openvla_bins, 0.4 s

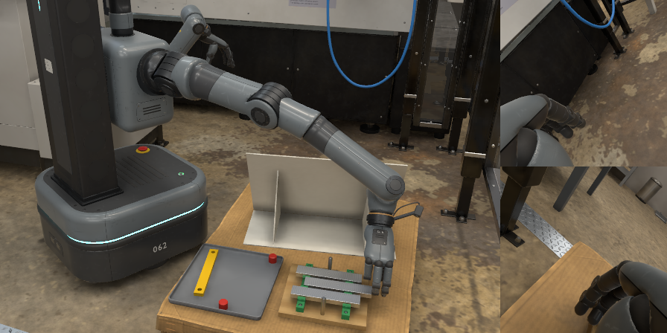R 313 279 1282, 0 90 43, -24 41 -88, 40, tips 17 19 124, 26 75 125, 6 76 125, -13 40 67. L -121 -387 2059, -1 90 43, -77 27 -58, 96, tips 17 13 122, 29 -106 123, 6 -107 125, -18 -107 121. Base. Camera 1000, 1 -90 -43

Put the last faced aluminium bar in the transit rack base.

110 126 132 128 128 128 106 128 128 128 128 128 128 128 128 127 128 128 128 128 128 128 128 128 128 255 128 128 128 128 128 128 128 128 128 128 128 128 128 128 128
